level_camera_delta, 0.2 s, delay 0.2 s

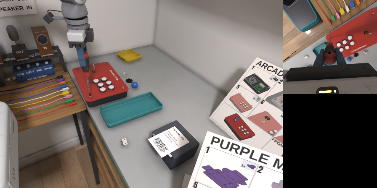R -192 325 575, 0 100 1, -6 0 100, 31. Base. Camera 554, 4 63 77, 100 -6 0

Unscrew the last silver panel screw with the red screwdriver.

R500502501501594501491 B500500500
